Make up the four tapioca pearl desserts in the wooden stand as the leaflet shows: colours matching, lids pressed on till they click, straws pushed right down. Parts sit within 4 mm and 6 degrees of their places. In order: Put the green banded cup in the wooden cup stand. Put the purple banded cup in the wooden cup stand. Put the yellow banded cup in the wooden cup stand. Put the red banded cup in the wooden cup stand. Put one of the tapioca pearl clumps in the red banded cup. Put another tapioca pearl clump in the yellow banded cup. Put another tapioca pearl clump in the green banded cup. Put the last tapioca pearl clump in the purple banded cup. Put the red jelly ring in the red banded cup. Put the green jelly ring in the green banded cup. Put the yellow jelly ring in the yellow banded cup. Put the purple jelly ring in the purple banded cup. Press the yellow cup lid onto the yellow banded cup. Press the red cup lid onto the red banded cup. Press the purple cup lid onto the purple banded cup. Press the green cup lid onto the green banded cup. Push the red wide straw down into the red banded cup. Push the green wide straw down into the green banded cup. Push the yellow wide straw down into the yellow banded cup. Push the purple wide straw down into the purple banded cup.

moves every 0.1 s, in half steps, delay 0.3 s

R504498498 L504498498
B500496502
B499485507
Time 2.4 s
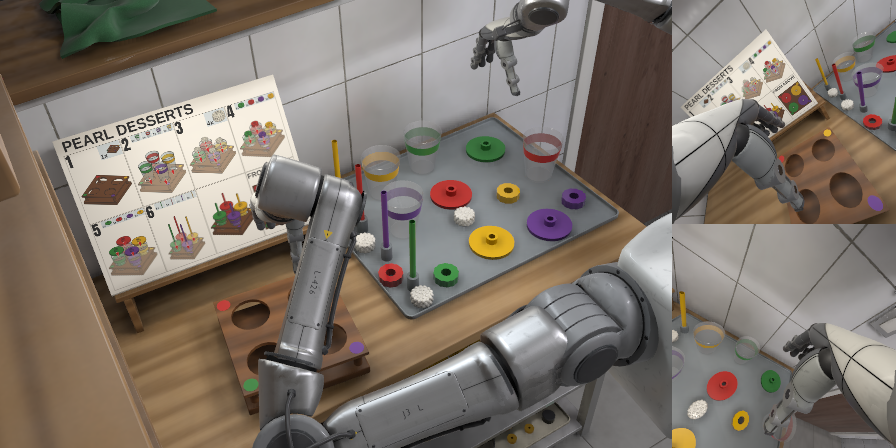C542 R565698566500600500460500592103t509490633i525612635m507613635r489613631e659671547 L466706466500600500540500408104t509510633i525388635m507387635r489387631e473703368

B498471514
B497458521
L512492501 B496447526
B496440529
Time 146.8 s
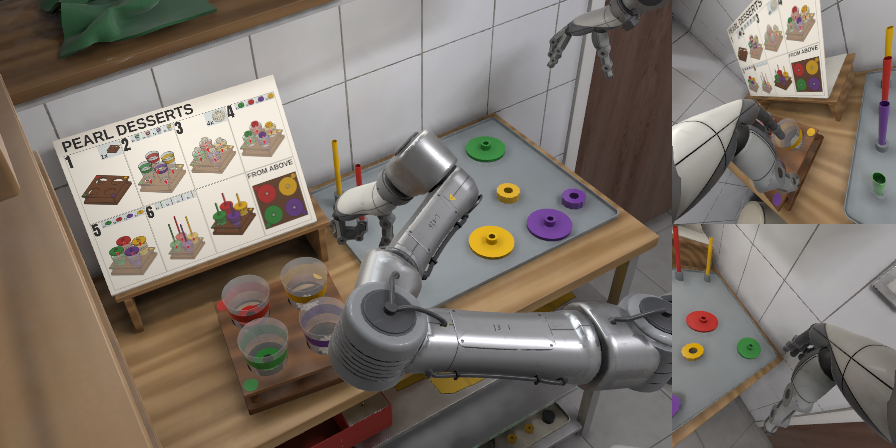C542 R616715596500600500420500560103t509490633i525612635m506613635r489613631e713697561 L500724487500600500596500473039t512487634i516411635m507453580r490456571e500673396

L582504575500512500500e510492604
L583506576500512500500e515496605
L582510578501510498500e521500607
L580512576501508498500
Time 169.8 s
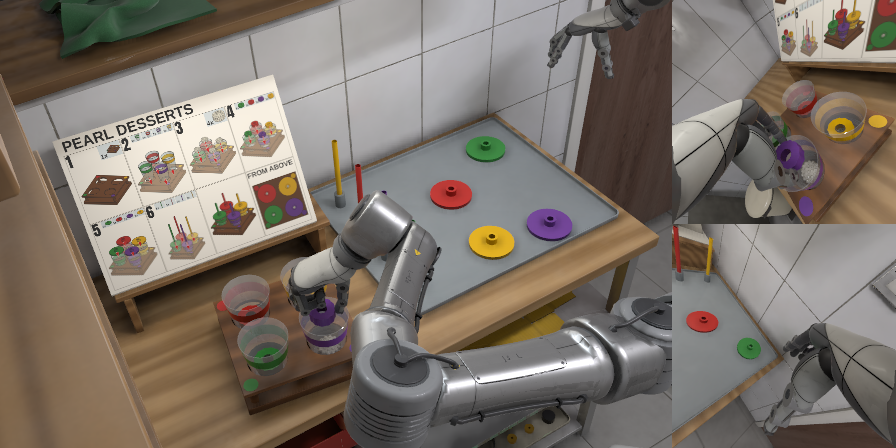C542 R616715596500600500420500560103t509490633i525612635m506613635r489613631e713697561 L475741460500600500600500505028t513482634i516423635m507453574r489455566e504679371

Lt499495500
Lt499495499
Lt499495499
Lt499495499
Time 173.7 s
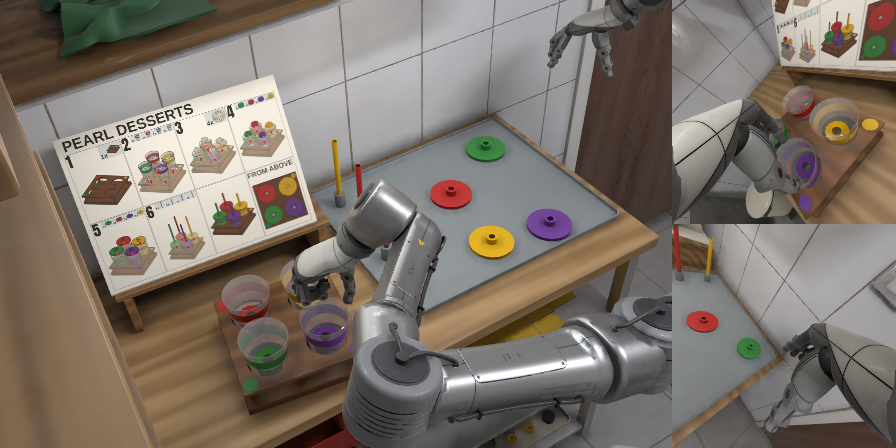C542 R616715596500600500420500560103t509490633i525612635m506613635r489613631e713697561 L479734464500600500600500502035t512487634i516421635m507453580r489457571e503677375

L574472582500520500500t499500499i500505499m500500498r500499498e487486585
L575478580500520500500t500499500i499500500m500500501r500499500
L580482576500518500500t500498500i500499500m500500501r500500501
L586488573501518498500t500496500i500502500m500500499r500500499
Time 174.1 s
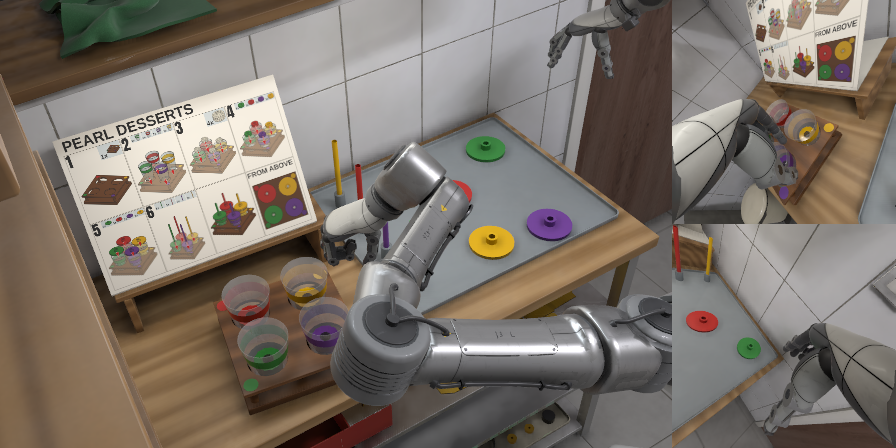C542 R616715596500600500420500560103t509490633i525612635m506613635r489613631e713697561 L494727480500600500599500490027t513481634i517423635m507453580r489457571e500673391

L590494571501520498500t500499500i500499500m500500501r500501500
L590500566501520498500t500498500i500501500m500500501e509488589
L593504563500520500500t500498500i500498500r500500501
L595506560500520500500
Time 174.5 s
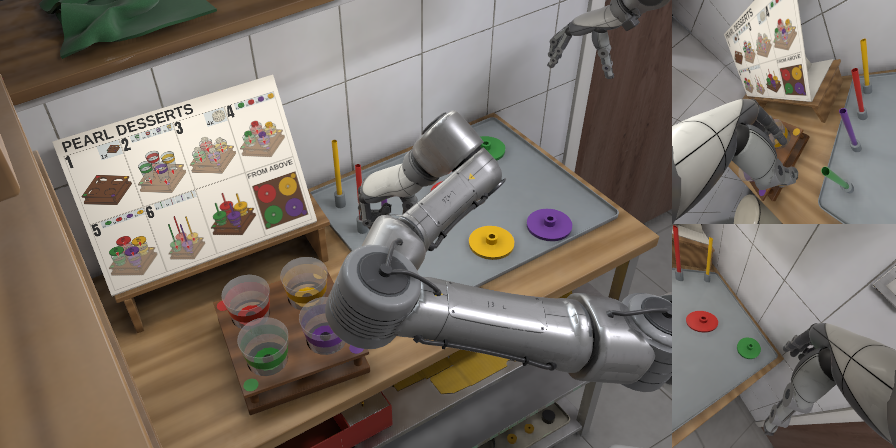C542 R616715596500600500420500560103t509490633i525612635m506613635r489613631e713697561 L511724497500600500597500476023t514478634i517425635m507453579r489456570e500671410

L595510557501520498500
L594514554501520498500
L592522550501518498500e526506586
L586532546501518498500e528510580
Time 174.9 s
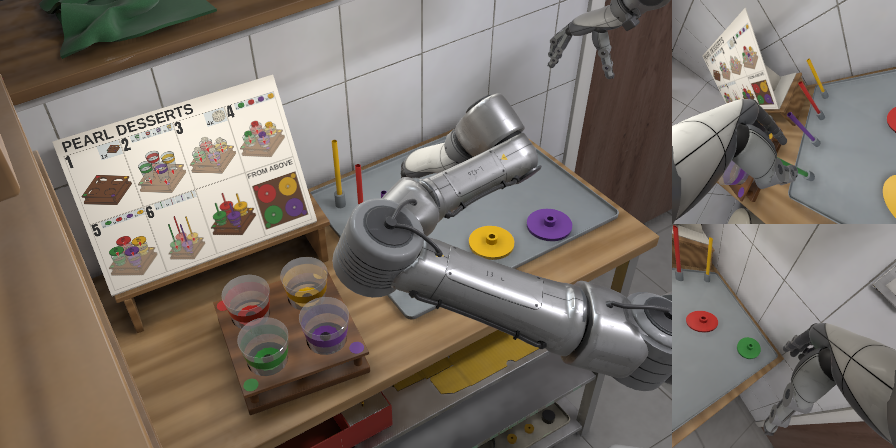C542 R616715596500600500420500560103t509490633i525612635m506613635r489613631e713697561 L531725510499600499593501462022t514476634i517423635m507453580r489456571e504670429

L575544540501516498500e524522572
L562556533501514498500e520534567
L551568528501512498500e515544558
L539580521501512498500e512556551
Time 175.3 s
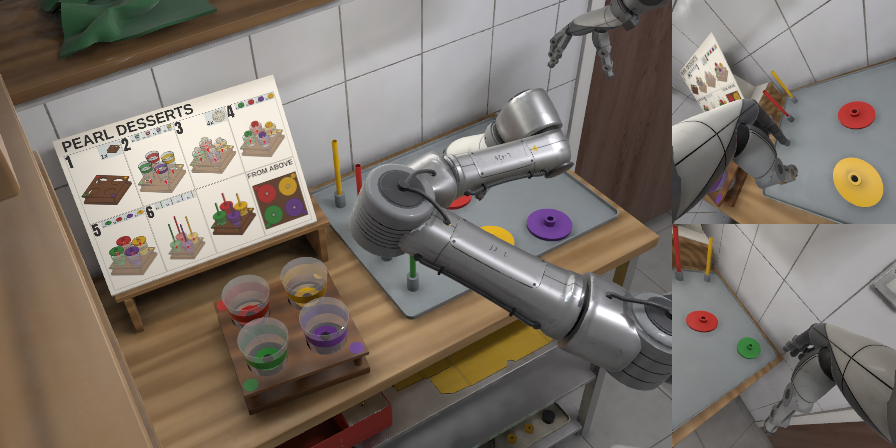C542 R616715596500600500420500560103t509490633i525612635m506613635r489613631e713697561 L551732522499600499586500449022t514476634i517423635m507453580r489456571e510672446

L528592513503510500500e504564538
L515600506503508500500e501566528
L507586500e499560519
L501552498e497542510
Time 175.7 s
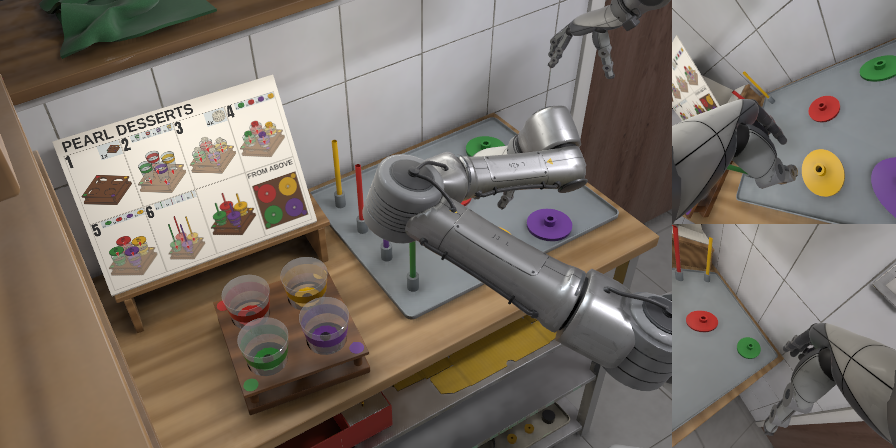C542 R616715596500600500420500560103t509490633i525612635m506613635r489613631e713697561 L560746527500600499582500443022t514476634i517423635m507453580r489456571e513682457

L500522497
hold
L500500497
hold
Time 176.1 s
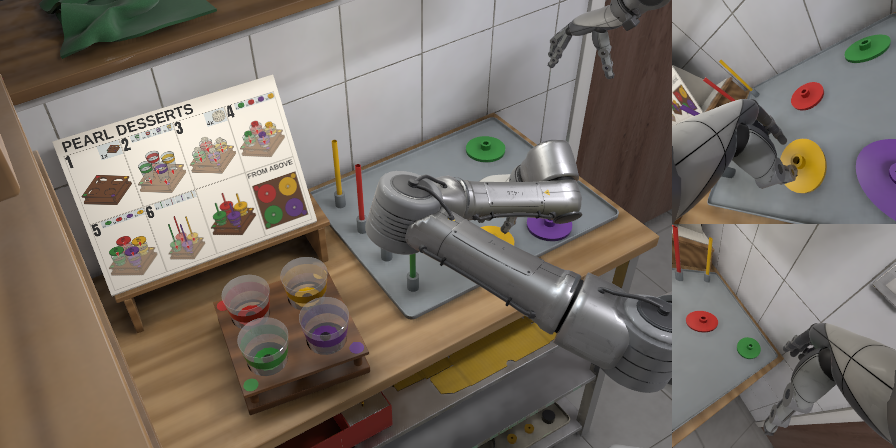C542 R616715596500600500420500560103t509490633i525612635m506613635r489613631e713697561 L562761528500600500581500441022t514476634i517423635m507453580r489456571e513690460

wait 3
L498500496
L496500495
hold
L500498497
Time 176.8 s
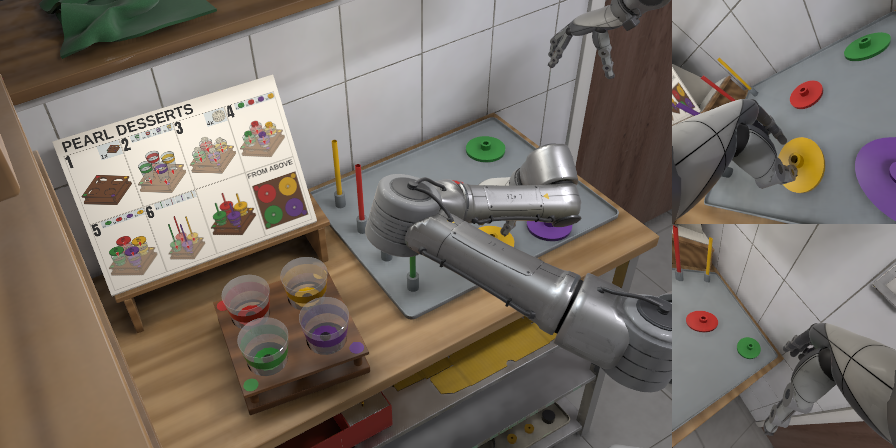C542 R616715596500600500420500560103t509490633i525612635m506613635r489613631e713697561 L562762528500600500581500441022t514476634i517423635m507453580r489456571e513691460

hold
L500500497
L498512496
L497526498
L497530498
L498526499
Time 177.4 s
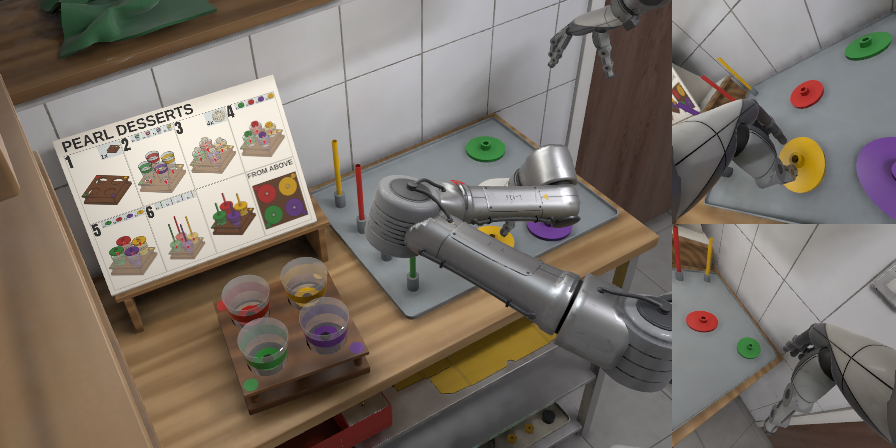C542 R616715596500600500420500560103t509490633i525612635m506613635r489613631e713697561 L561763527500600500581500441022t514476634i517423635m507453580r489456571e512691460

L500518497
L500510497
hold
L500500497
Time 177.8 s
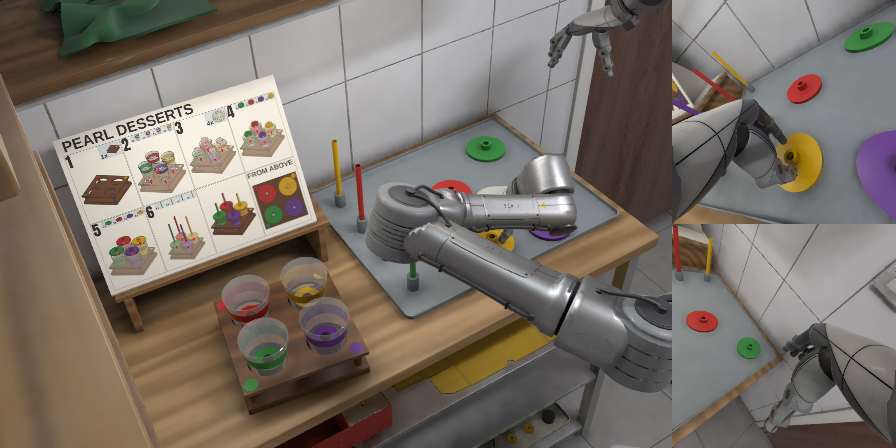C542 R616715596500600500420500560103t509490633i525612635m506613635r489613631e713697561 L561768528500600500581500441022t514476634i517423635m507453580r489456571e512696461

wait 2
Lt500499500
Lt501496500i500504500
hold
Lt501496500i500504500
Lt501497500i500504500
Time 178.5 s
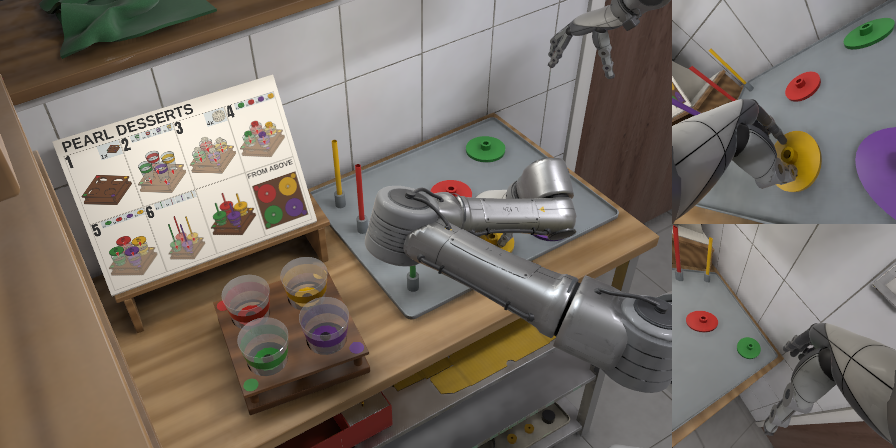C542 R616715596500600500420500560103t509490633i525612635m506613635r489613631e713697561 L561769527500600500581500441022t514476634i517423635m507453580r489456571e512696461

Lt501497500i500504500
Lt501497500i500504500
Lt501497500i500504500
Lt501497500i500504500
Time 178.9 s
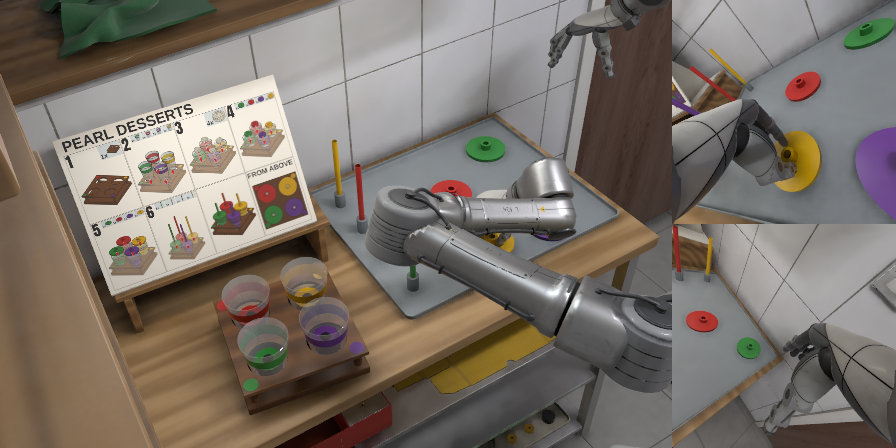C542 R616715596500600500420500560103t509490633i525612635m506613635r489613631e713697561 L561769527500600500581500441014t515471634i517428635m507453580r489456571e512696461

Lt501496500i500505500
Lt500498499i500503499
Lt500493498i501508497m500500497r500500498
Lt501487496i502513495r500500497
